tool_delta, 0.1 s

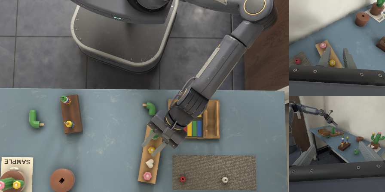R -517 1157 447, 77 11 -63, -62 -11 -77, 110. L 17 1291 8, -53 62 -58, -74 -1 67, 31. Base. Camera 1434, 0 99 13, 100 0 0

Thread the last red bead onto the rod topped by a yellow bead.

L483448500508502495500
